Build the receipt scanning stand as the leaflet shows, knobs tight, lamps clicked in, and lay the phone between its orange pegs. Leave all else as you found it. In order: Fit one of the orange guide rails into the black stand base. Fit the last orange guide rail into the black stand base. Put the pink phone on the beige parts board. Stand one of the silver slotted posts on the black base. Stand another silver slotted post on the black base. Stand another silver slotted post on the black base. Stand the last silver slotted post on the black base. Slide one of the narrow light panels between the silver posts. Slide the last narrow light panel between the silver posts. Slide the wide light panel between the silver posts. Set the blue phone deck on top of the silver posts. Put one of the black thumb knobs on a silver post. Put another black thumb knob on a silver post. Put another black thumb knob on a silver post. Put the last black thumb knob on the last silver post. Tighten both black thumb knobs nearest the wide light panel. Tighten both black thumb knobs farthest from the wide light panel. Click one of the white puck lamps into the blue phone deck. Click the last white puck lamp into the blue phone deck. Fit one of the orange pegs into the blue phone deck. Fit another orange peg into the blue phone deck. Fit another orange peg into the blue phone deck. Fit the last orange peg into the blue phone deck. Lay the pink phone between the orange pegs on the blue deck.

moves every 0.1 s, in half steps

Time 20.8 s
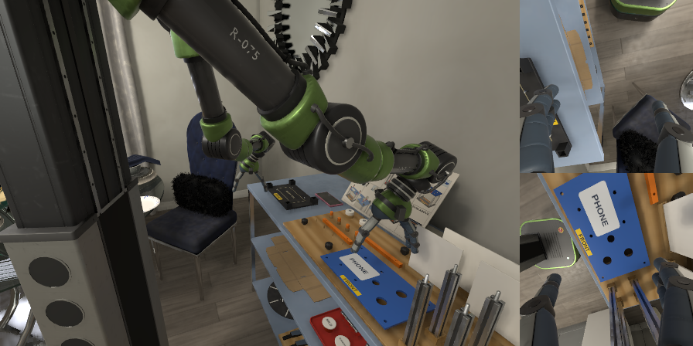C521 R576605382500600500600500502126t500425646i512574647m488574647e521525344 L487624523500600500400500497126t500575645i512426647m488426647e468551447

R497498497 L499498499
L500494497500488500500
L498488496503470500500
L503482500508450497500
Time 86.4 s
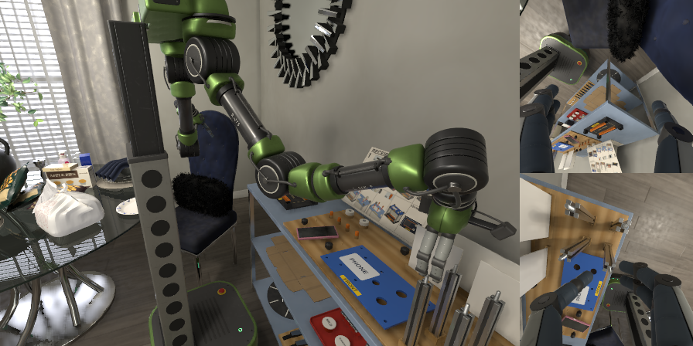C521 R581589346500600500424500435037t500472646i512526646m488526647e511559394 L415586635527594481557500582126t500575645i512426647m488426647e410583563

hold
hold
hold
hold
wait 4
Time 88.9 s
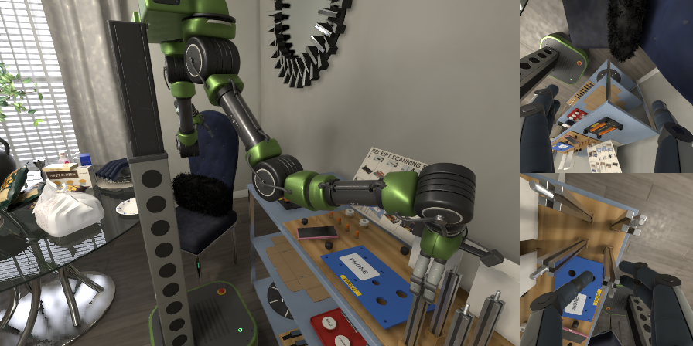C521 R581603346500600500424500435037t500472646i512526646m488526647e509562396 L415586635527594481557500582126t500575645i512426647m488426647e410583563

R497522500
R499514501
R499508501
hold
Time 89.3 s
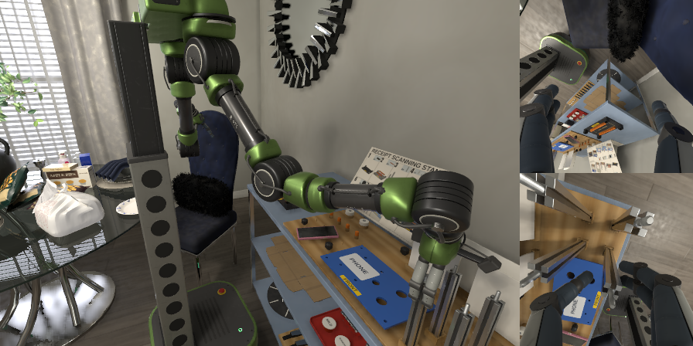C521 R581606346500600500424500435037t500472646i512526646m488526647e509562397 L415586635527594481557500582126t500575645i512426647m488426647e410583563

R497500500
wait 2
Rt500505500i500495500m500495500
hold
Rt500505500i500495500m500495500
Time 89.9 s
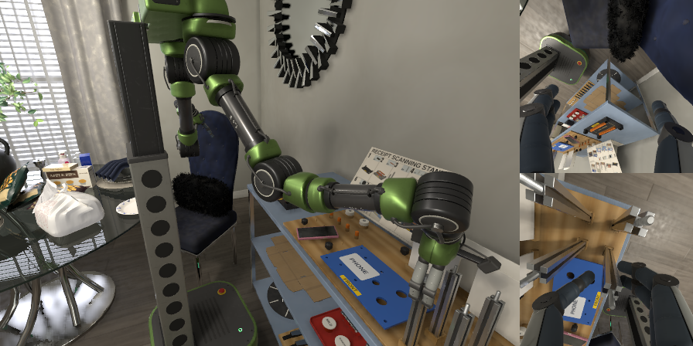C521 R581606346500600500424500435032t500475646i512524646m488524647e509562397 L415586635527594481557500582126t500575645i512426647m488426647e410583563

Rt500505500i500495500m500495500
Rt500505500i500495500m500495500
Rt500505500i500495500m500495500
Rt500505500i500495500m500495500
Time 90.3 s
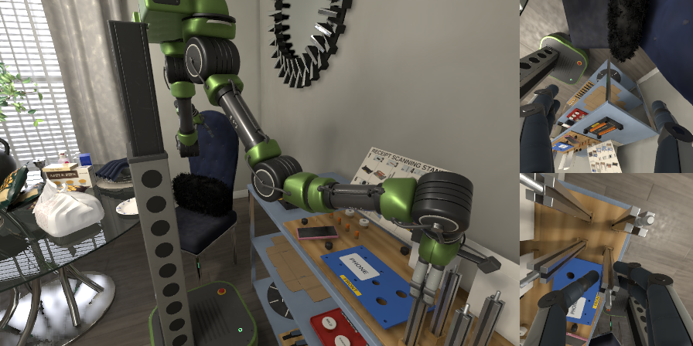C521 R581606346500600500424500435020t500481646i512518646m488518647e509562397 L415586635527594481557500582126t500575645i512426647m488426647e410583563

Rt500505500i500495500m500495500
Rt500501500i500495500m500499500
Ri500495500
Ri500495500m500500499
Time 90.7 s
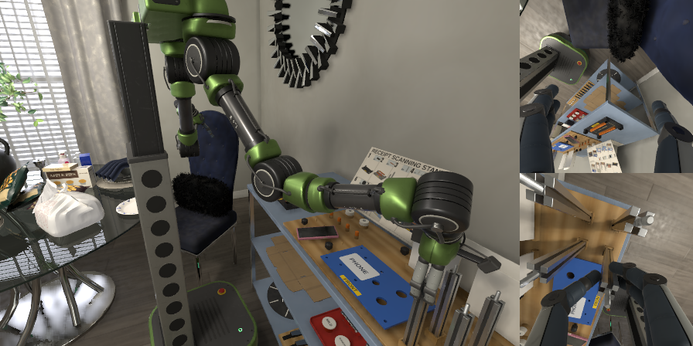C521 R581606346500600500424500435013t500483646i512511647m488517647e509562397 L415586635527594481557500582126t500575645i512426647m488426647e410583563

Ri500495500
Ri500495500
Rt500502500i500499500m500499500
Rt500510497i500496498m500493498
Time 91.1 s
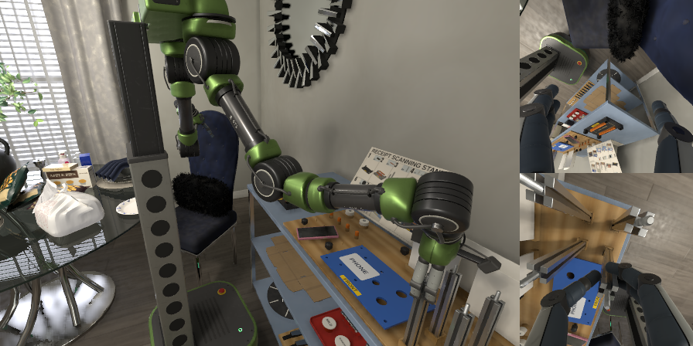C521 R581606346500600500424500435012t500483646i512507647m488517647e509562397 L415586635527594481557500582126t500575645i512426647m488426647e410583563

Rt500515494i500492496m500488496
Rt500518491i500488494m500484494
Rm500483493
Rm500481493
Rt500515493i500494497
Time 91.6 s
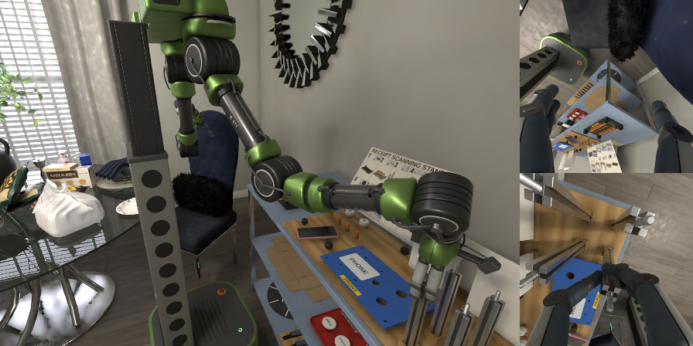C521 R581606346500600500424500435004t500489644i512502644m488517647e509562397 L415586635527594481557500582126t500575645i512426647m488426647e410583563

hold
Rm500481492
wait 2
R497466503
R497432509500498500500
R494404533499490499500
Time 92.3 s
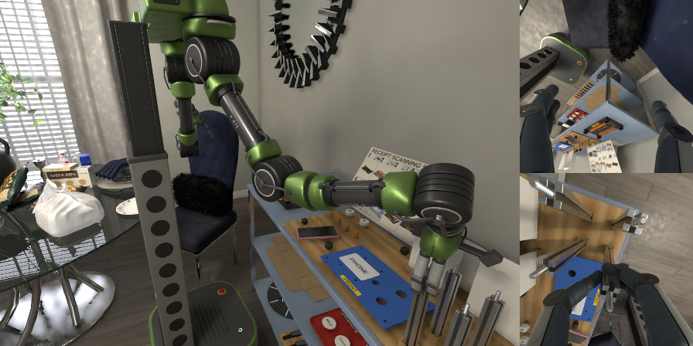C521 R581601347500600499424499435004t500489644i512502644m488517647e509562397 L415586635527594481557500582126t500575645i512426647m488426647e410583563

R488398563500482497500
R481420600498478496500t500517492i500493497m500478491
R477448627498478493500t500519490i500491496m500476489
R475474644497478489500t500522488i500490495m500474488
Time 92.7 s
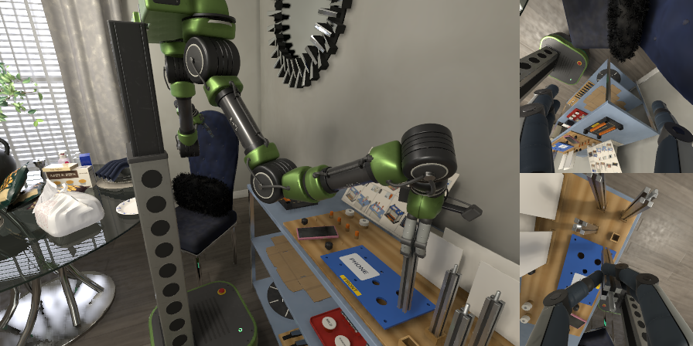C521 R579589361503600498432501427003t500489644i512502644m488517647e508566402 L415586635527594481557500582126t500575645i512426647m488426647e410583563

R471490651497480486500
R470496652497480486500t500521489
R470500652498480487500
R470500652500478489500
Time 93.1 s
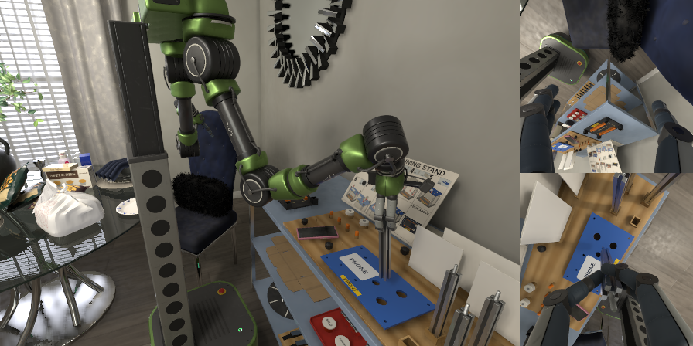C521 R575588384511599496440503420003t500489644i512501644m488517647e500575415 L415587635527594481557500582126t500575645i512426647m488426647e410583563

R471500651501476490500
R472500652503474491500
R474498651501472493500
R474498651501472496500
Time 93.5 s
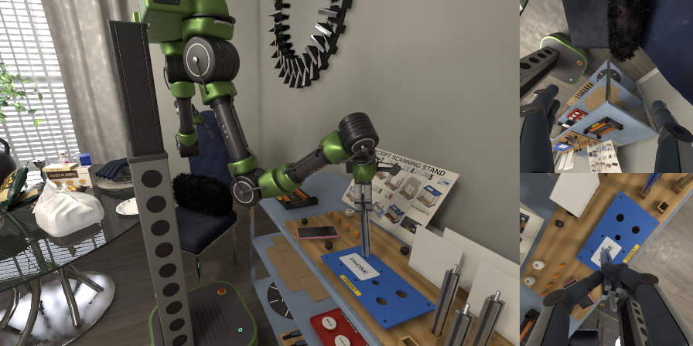C521 R572588405515599498450506414003t500489644i512501644m488517647e492581427 L415587635527594481557500582126t500575645i512426647m488426647e410583563

R472498649501472499500
R472500649500470500500i500491496m500473487
R472500649501468501500
R474500648500468503500
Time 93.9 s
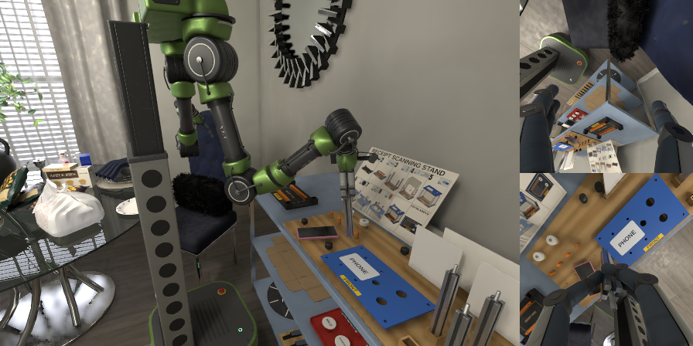C521 R568588428516599499464505407003t500489644i512501644m488517647e486583435 L415587635527594481557500582126t500575645i512426647m488426647e410583563

R475498649500468503500
R475498649499466504500
R475498649499466504500
R475500649497466506500
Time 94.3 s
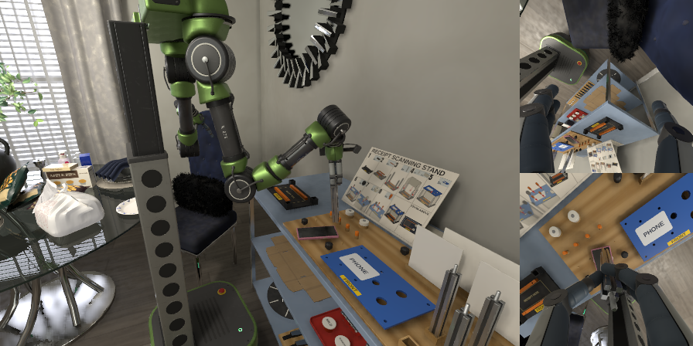C521 R564588454514599501483503401003t500489644i512501644m488517647e484584440 L415587635527594481557500582126t500575645i512426647m488426647e410583563

R475500649497466506500
R475498649497466503500i500492496m500473486
R475498649500468500500
R474498648501470499500
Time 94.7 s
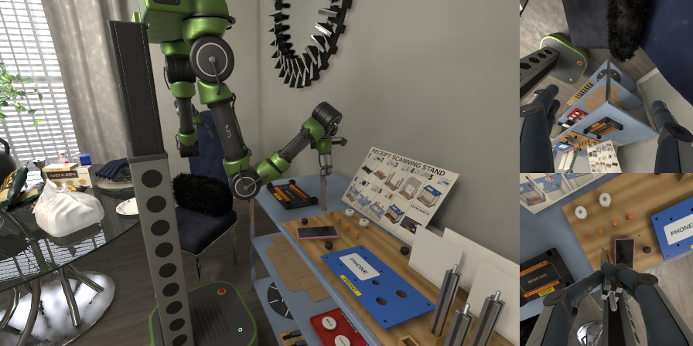C521 R560588477512599501501501400003t500489644i512501644m488516646e485584445 L415587635527594481557500582126t500575645i512426647m488426647e410583563

R474500648503472497500
R475498649504472496500
R475498649504472496500
R475498649504472496500
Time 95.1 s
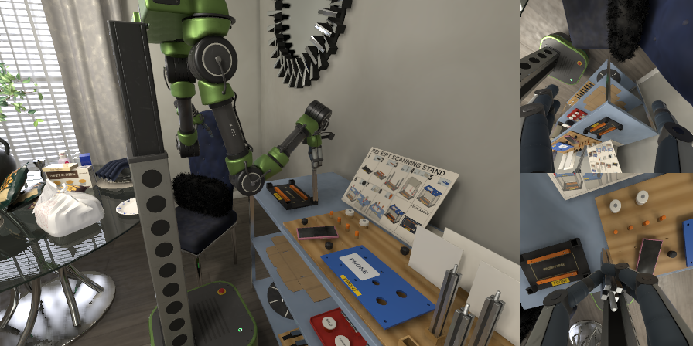C521 R557588498513599503514501401003t500489644i512501644m488516646e487583451 L415587635527594481557500582126t500575645i512426647m488426647e410583563

R475498649503472497500
R475498649503472497500t500520490i500493497m500472486
R475498649504472496500
R474498648504472496500
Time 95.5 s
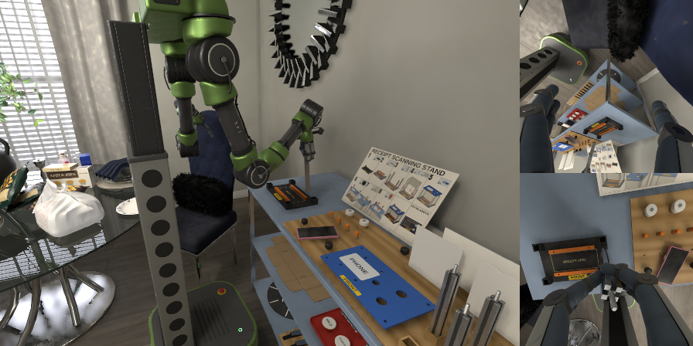C521 R553588521514599506528502404003t500489644i512502644m488516646e491581459 L415587635527594481557500582126t500575645i512426647m488426647e410583563

R475498647504472496500
R475498647504472496500
R476498648504472496500
R476498648504472496500
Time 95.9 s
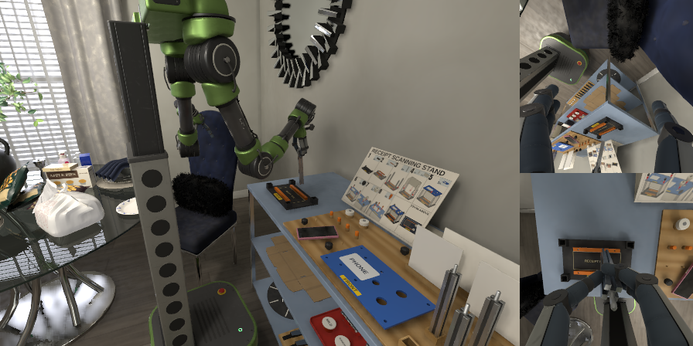C521 R549589547515598509544502410003t500489644i512502645m488516646e495577470 L415587635527594481557500582126t500575645i512426647m488426647e410583563

R476498648506472497500
R475496647504472498500
R476496642504472498500
R479496631504476498500
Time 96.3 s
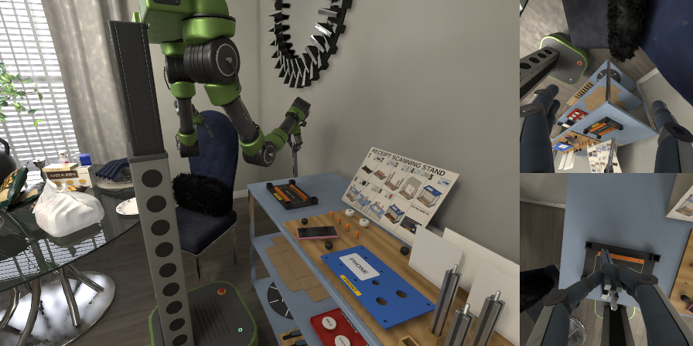C521 R546589567515598512555502417003t500489644i512502645m488516646e499570483 L415587635527594481557500582126t500575645i512426647m488426647e410583563

R482498612504478498500
R487508581504484498500m500471485
R492518550
R495524523
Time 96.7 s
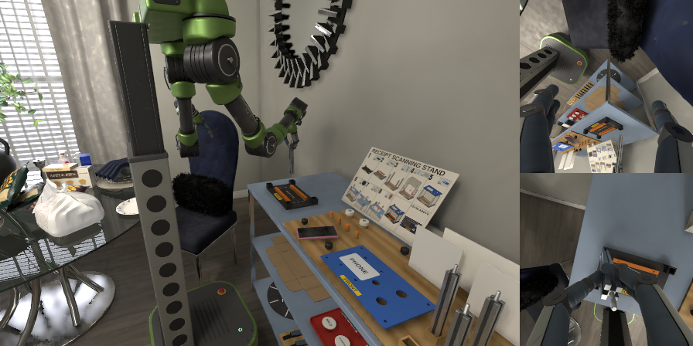C521 R543590583514598515563503423003t500489644i512502645m488516646e501563492 L415587635527594481557500582126t500575645i512426647m488426647e410583563

R497524509
R500522500
R499520499501500499500
R500518497
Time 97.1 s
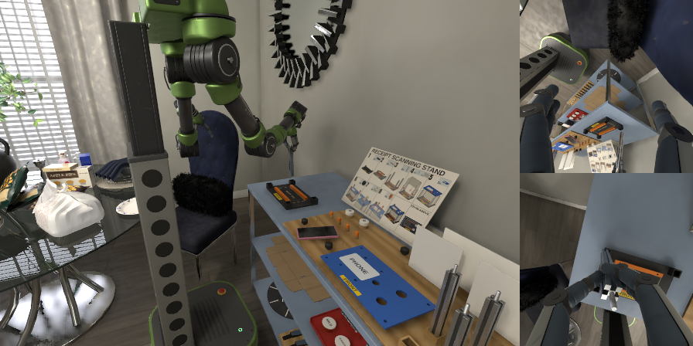C521 R543594584514598516564503423003t500489644i512502645m488516646e500563492 L415587635527594481557500582126t500575645i512426647m488426647e410583563

R500514497
R500512497
R498508496
Rt500519491i500494498m500471484
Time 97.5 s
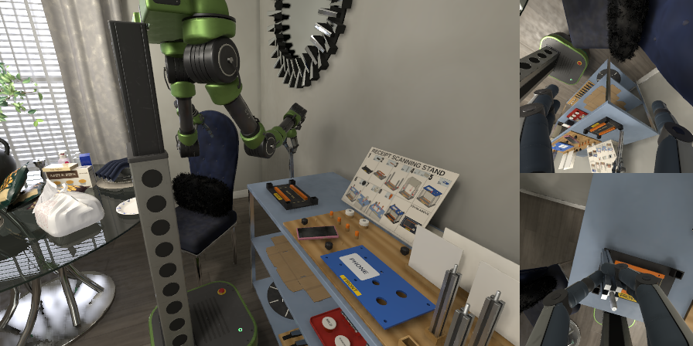C521 R543596584514598516564503423003t500489644i512502645m488516646e500564492 L415587635527594481557500582126t500575645i512426647m488426647e410583563

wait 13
R500498497
R501498496
hold
hold
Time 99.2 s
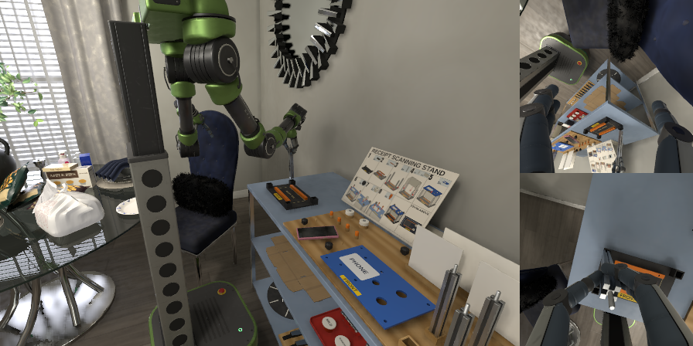C521 R543597584515598516564503423003t500489644i512501645m488516646e500564492 L415587635527594481557500582126t500575645i512426647m488426647e410583563

hold
R504502498
R509506503
R509508503
R506510500
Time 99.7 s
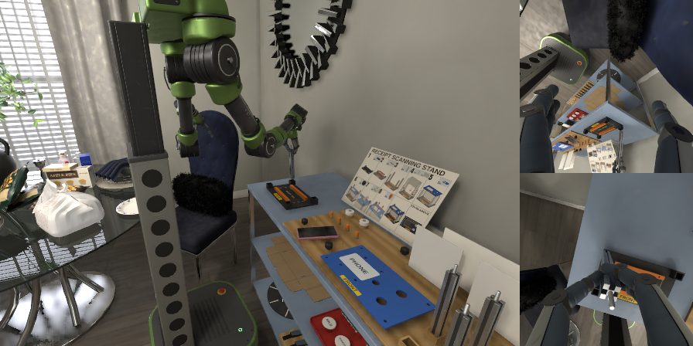C521 R544598584515598516564503423003t500489644i512501645m488516646e500564492 L415587635527594481557500582126t500575645i512426647m488426647e410583563

R501508499
R498506496
R496504496
R491502495
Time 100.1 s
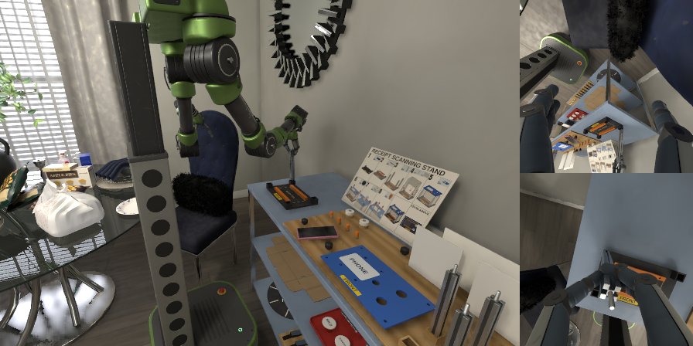C521 R545599584514598516564503423003t500489644i512501645m488516646e500564492 L415587635527594481557500582126t500575645i512426647m488426647e410583563

R489500495
R487498493i500495497m500471483
R490498490
R495496487
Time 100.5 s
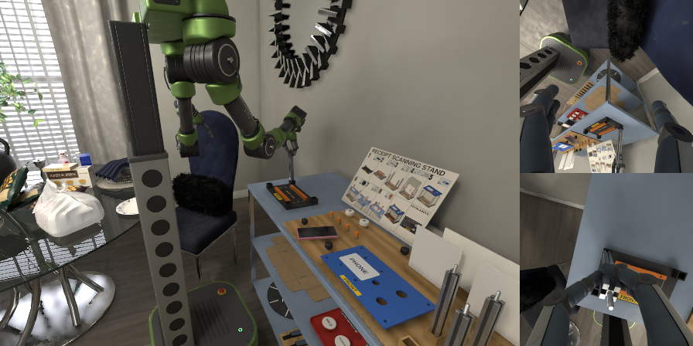C521 R543599584515598516564503423003t500488644i512501645m488516645e499565491 L415587635527594481557500582126t500575645i512426647m488426647e410583563

R501498484
R502498486
R507500496494500503500
R509500508489498506500
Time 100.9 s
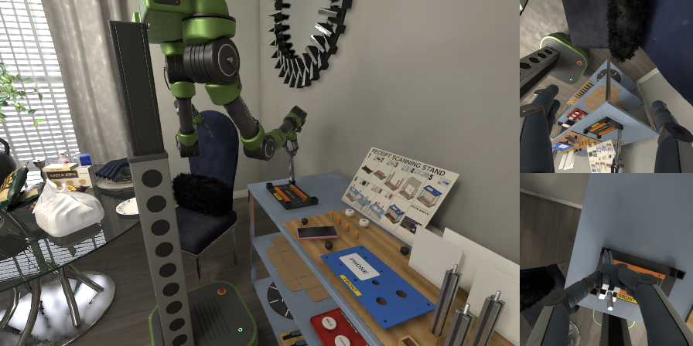C521 R543599582514598516564503423003t500488644i512501645m488516645e499565490 L415587635527594481557500582126t500575645i512426647m488426647e410583563

R512500519485498508500
R513502524483498509500i500496498
R512504525483500509500
R512506522483500509500
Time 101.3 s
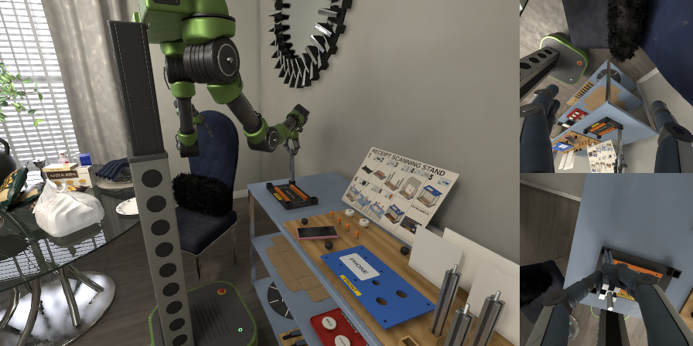C521 R545599586510599507564499423003t500488644i512501644m488516645e503558497 L415587635527594481557500582126t500575645i512426647m488426647e410583563

R509508520486500506500
R508508515489500506500
R506508508
R503508503496500502500
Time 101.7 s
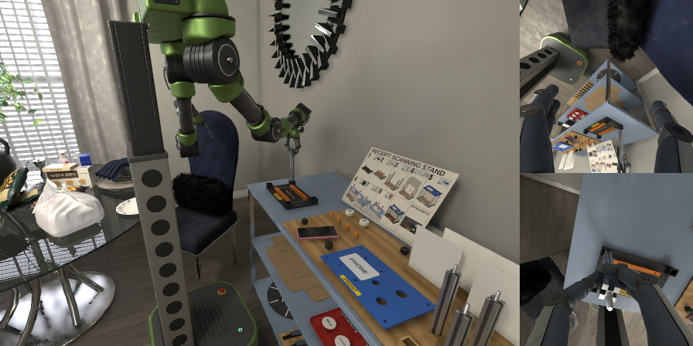C521 R547600589506600501564496423003t500488644i512501644m488515645e507550503 L415587635527594481557500582126t500575645i512426647m488426647e410583563

hold
hold
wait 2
R498496496
R498486496
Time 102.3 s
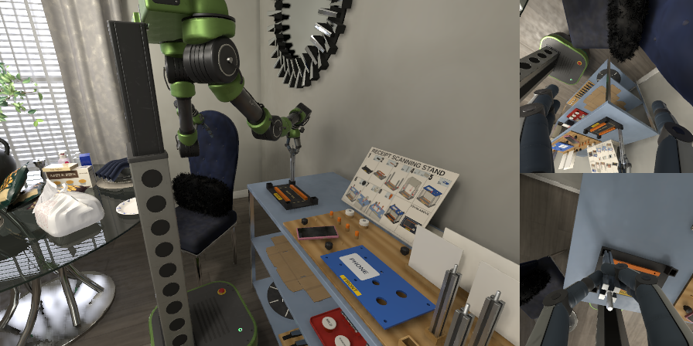C521 R547600589506600500564496423003t500488644i512501644m488515645e507549504 L415587635527594481557500582126t500575645i512426647m488426647e410583563

R498478496
R498474496
R498478496
hold
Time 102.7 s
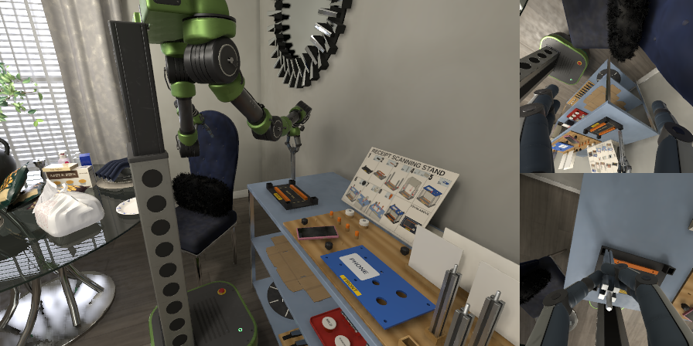C521 R547597589506600500564496424003t500488644i512501644m488515645e507550504 L415587635527594481557500582126t500575645i512426647m488426647e410583563

hold
hold
hold
hold
Ri500497499
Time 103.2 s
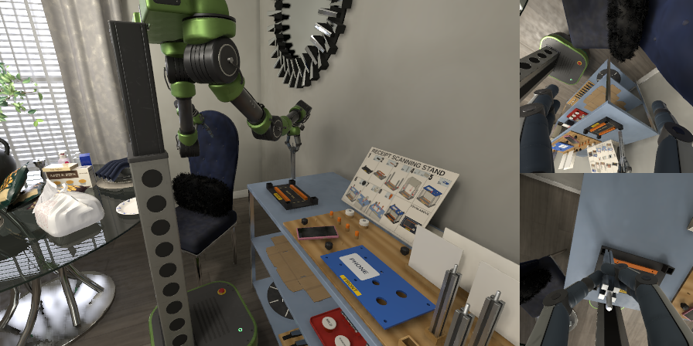C521 R547597589506600500564496424003t500488644i512501644m488515645e507550504 L415587635527594481557500582126t500575645i512426647m488426647e410583563

hold
hold
hold
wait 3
R495498490507500498500
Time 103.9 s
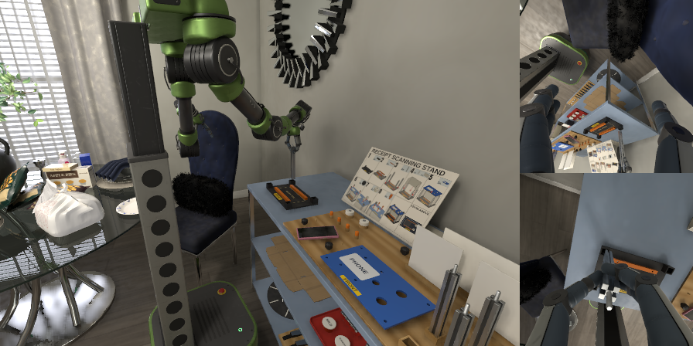C521 R547597589506600500564496424003t500488644i512502645m488516645e507550504 L415587635527594481557500582126t500575645i512426647m488426647e410583563

R492500485513500495500
R491502478518500495500
R489502473520498494500
R489502473521498495500
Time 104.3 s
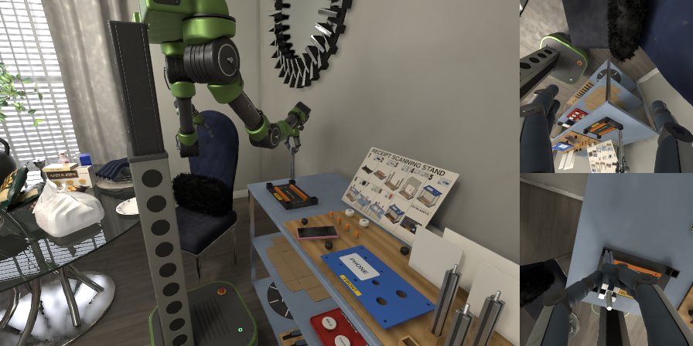C521 R546597587509599509565501424003t500488644i512502645m488516645e505556499 L415587635527594481557500582126t500575645i512426647m488426647e410583563

R489502473520498494500
R491504475521500495500
R489502476520500494500
R492502482515500495500
